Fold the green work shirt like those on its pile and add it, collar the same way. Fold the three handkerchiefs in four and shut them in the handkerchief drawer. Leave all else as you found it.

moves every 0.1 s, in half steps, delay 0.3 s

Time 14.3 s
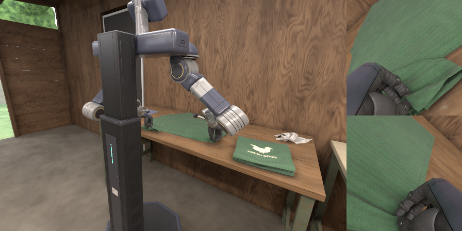C515 R568607498501600502560498580000t516547621i523557625m504555624r488551622l472553609e558545398 L456607548502600502440503420000t515451620i522443625m503444624r488448622l472446609e397555462

hold
Lm500511495r500501500
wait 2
R502496500 L500494500l500501500
R502492502498500500500 L500484500498500502500
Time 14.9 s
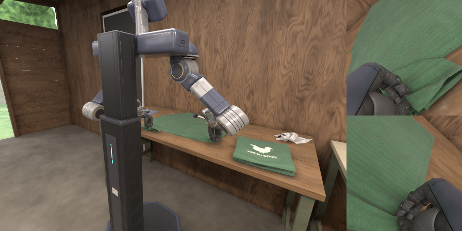C515 R568607498501600502560498580000t515547621i522557626m505555624r488551622l472552609e558545398 L456607548502600502440503420000t515451620i523443625m504444624r488449622l472446609e397555462

R502488502 L500478502
R500484502 L502476504
R500484502 L502476504
R500484502 L500478502498500500500
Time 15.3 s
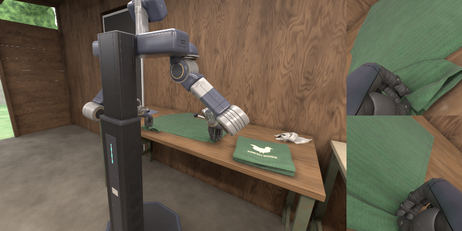C515 R568606498501600501560499580000t515547621i521558626m505555625r488551622l472552609e559544398 L456605548501600501440501420000t515450620i523443625m503445624r488449622l472447609e398556462

R500484502498500500500 L500478502
R500486502498500502500 L500478502
L500486500500500502500
hold
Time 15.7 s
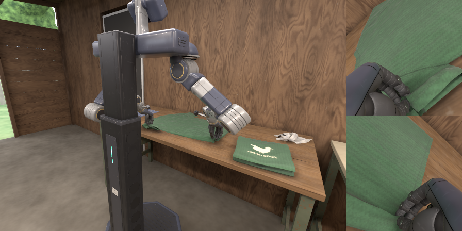C515 R569603499501600501560499580000t515547621i521558626m505555625r488551622l472552609e561543399 L457600549501600500440501420000t515450620i523443625m503445624r488449622l472447609e399557464

L498500500500500500500
Li497525488
hold
Lt506471481
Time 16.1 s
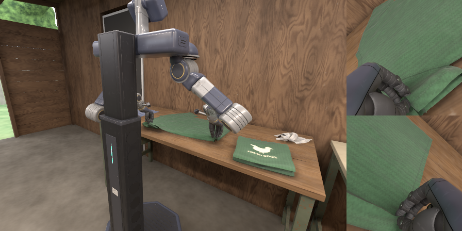C515 R569602499500600500560500580000t515547621i521558626m505555625r488551622l472552609e561543399 L457598549500600500440500420000t515450620i523443625m503445624r488449622l472447609e399558464

hold
hold
hold
hold
hold
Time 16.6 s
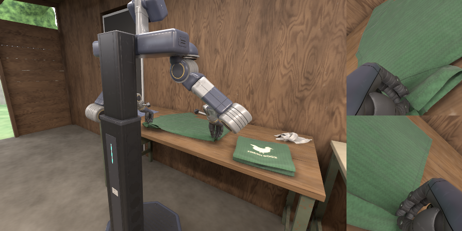C515 R569602499500600500560500580000t515547621i521558626m505555625r488551622l472552609e561543399 L457598549500600500440500420000t514450620i521443625m503445624r488449622l472447609e399558464

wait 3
R502494504496500502500 L508484512498500502500
R506490508492500506500 L517470525494500504500
R510492510490500508500 L521466529494500504500
R510492512490500508500 L521466529494500504500
R508490512490500508500 L521468529494500506500
R508490510488500508500 L521470531492500506500
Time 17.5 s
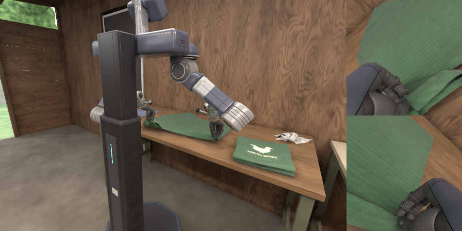C515 R570600500496600495560506580000t515548621i521558626m505555625r488551622l472552609e566541403 L460593553498600497440496420000t514450620i521443625m503445624r488449622l472447609e406565473

R508490510488500508500 L521470533492500506500
R508492512488500508500e529482535 L523472533492500506500
R509492514488500510500 L525476535492500508500
R509492514488500510500 L527478537490500508500
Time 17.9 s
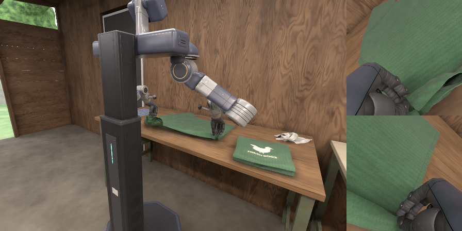C515 R572598503489598485559519579000t515548621i521558626m505555625r488551622l472552609e571539410 L466586561493599490440488421000t514450620i521443626m503445624r488449622l472447609e419573488

R509494514488500510500 L529480539490500508500m502511495
R509494514486500509500 L529484539490500508500
R509494514486500509500m500488494 L528488541490500508500
R509494514486500511500 L530490543490500508500
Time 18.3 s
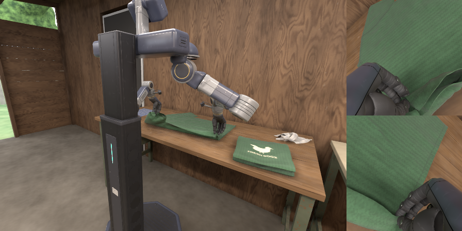C515 R574597506483596477557529577000t515548621i521558626m505555625r488551622l472552609e577535419 L471582568488598484441480422000t514450619i521442626m503445624r488449622l472447609e435575504

R509496514486500511500 L532494543490500508500i498526488
R511498516486500509500i498474487 L532498543490500508500
R511498516486500509500t506532479 L530502545490500510500r500501500
R509500514484500511500 L530506545490500510500t505471481l500501500
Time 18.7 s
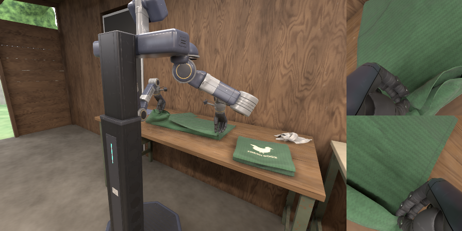C515 R576596509474590466554543573000t515548621i521558626m504555625r488551622l472552609e580533428 L478580577482595475443469424000t515450620i522443626m505445624r488449622l472447609e447571518

R509502514484500511500 L530510543490500508500m500512494
R509502514486500511500 L530512543490500506500
R511504514486500509500 L530516541490500508500
R511504514486500509500 L530520541492500508500
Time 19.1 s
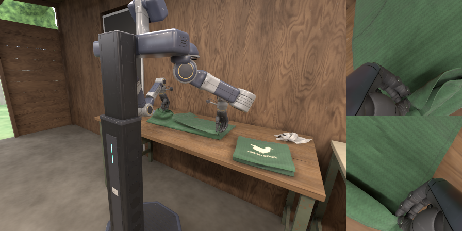C515 R579596512466582454549557566000t515549621i522558626m504555625r488551622l472552609e582531439 L486581588474590466446457428000t516449620i523443626m504444625r488450622l472448609e455565528

R510504512488500510500 L527522539492500506500
R508506512488500510500 L525524535492500506500
R508508512488500508500 L525526533492500508500
R508508512488500508500 L523528531492500508500
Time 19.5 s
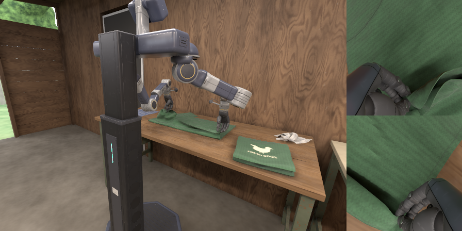C515 R581597515459574446544568559000t515549621i522558626m504555625r488551622l472552609e582529449 L493586597469586459448448432000t516449620i523442626m504444625r488450622l472448609e461558537

R508508512490500508500 L519528529492500506500
R508508512490500506500 L517530525492500506500i496527487
R508508510490500506500 L517532523492500506500
R508508510492500506500 L515532523494500506500
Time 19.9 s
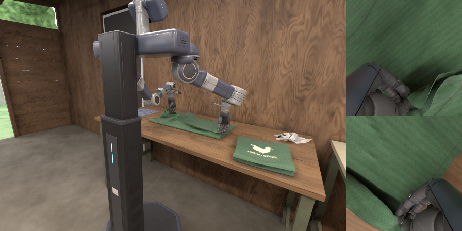C515 R583599518455567440540575553000t515549621i522558626m504555625r488551622l472552609e580529459 L497591603465581453451441435000t516449620i523442626m504444625r488450622l472448609e465550545

R506508508494500506500 L513526519494500504500
R504506506494500504500 L511524514494500504500
R504506504494500504500 L508520508496500504500
hold
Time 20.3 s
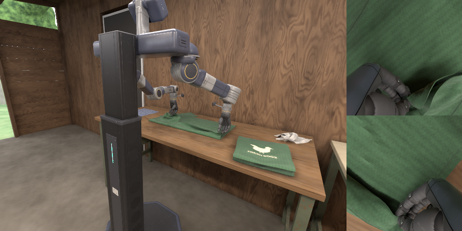C515 R585601520452560436536580548000t515549621i522558626m504555625r488551622l472552609e576528468 L501598608461576448454435439000t516449620i523442626m504444625r488450622l472448609e467538554

L496502496
hold
hold
R498498498
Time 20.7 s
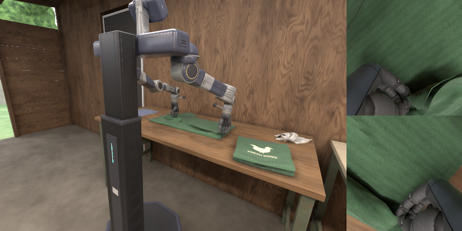C515 R586602521451557434534582546000t515549621i522558626m504556625r488551622l472552609e574528473 L502601610460574447455433441000t516449620i523442626m504444625r488450622l472448609e468529559

hold
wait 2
R498498498502500498500t506530480i497474488 L496496496
R498496498504500498500t504521488i498480492m500492496r500502500l500502500 L498496496502500498500t503481489i497520491m501509496r500498500l500498500
R498496498504500496500t501501499i498492497m500499499r500506500l500507500 L498496498t501501500i498508496m500501499r500493500l500493500
